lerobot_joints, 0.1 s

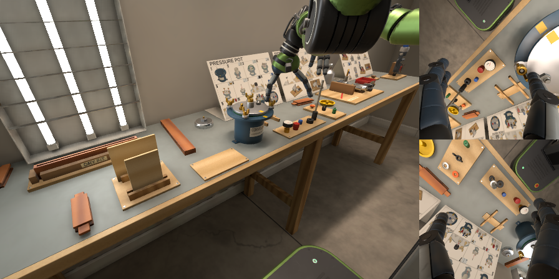R joints 11 -6 114 -20 -72 -149, 463 -335 242, 0 0 -100, -74 67 0, 126, tips 0 -80 142, 12 79 144, -12 79 144. L joints -47 13 83 -28 -94 -95, 415 -106 181, -16 -13 -98, 75 63 -21, 126, tips 0 76 145, 12 -74 147, -12 -74 147. Torso joints 835. Base. Camera -44 535 428, 73 -46 -50, -55 -83 -4
{"right_j1.pos": 11.5, "right_j2.pos": -6.2, "right_j3.pos": 113.6, "right_j4.pos": -20.0, "right_j5.pos": -72.4, "right_j6.pos": -149.4, "right_grip.pos": 100, "right_thumb_x.pos": 0.0, "right_thumb_y.pos": -79.7, "right_thumb_z.pos": 142.4, "right_index_x.pos": 11.5, "right_index_y.pos": 79.1, "right_index_z.pos": 143.6, "right_middle_x.pos": -11.5, "right_middle_y.pos": 79.4, "right_middle_z.pos": 143.8, "left_j1.pos": -47.1, "left_j2.pos": 12.9, "left_j3.pos": 82.5, "left_j4.pos": -28.0, "left_j5.pos": -93.6, "left_j6.pos": -95.0, "left_grip.pos": 100, "left_thumb_x.pos": 0.0, "left_thumb_y.pos": 75.9, "left_thumb_z.pos": 144.8, "left_index_x.pos": 11.5, "left_index_y.pos": -73.9, "left_index_z.pos": 146.7, "left_middle_x.pos": -11.5, "left_middle_y.pos": -74.0, "left_middle_z.pos": 146.5, "t1.pos": 835.0, "forward.pos": 0.0, "left.pos": 0.0, "turn_left.pos": 0.0}

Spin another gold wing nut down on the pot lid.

{"right_j1.pos": 11.5, "right_j2.pos": -6.3, "right_j3.pos": 113.6, "right_j4.pos": -19.9, "right_j5.pos": -72.4, "right_j6.pos": -149.5, "right_grip.pos": 100, "right_thumb_x.pos": 0.0, "right_thumb_y.pos": -80.2, "right_thumb_z.pos": 142.4, "right_index_x.pos": 11.5, "right_index_y.pos": 79.0, "right_index_z.pos": 143.7, "right_middle_x.pos": -11.5, "right_middle_y.pos": 79.4, "right_middle_z.pos": 143.9, "left_j1.pos": -49.2, "left_j2.pos": 15.3, "left_j3.pos": 79.4, "left_j4.pos": -28.1, "left_j5.pos": -93.6, "left_j6.pos": -92.8, "left_grip.pos": 100, "left_thumb_x.pos": 0.0, "left_thumb_y.pos": 75.3, "left_thumb_z.pos": 145.1, "left_index_x.pos": 11.5, "left_index_y.pos": -73.9, "left_index_z.pos": 146.2, "left_middle_x.pos": -11.5, "left_middle_y.pos": -73.5, "left_middle_z.pos": 147.0, "t1.pos": 835.0, "forward.pos": 0.0, "left.pos": -0.2, "turn_left.pos": 0.0}
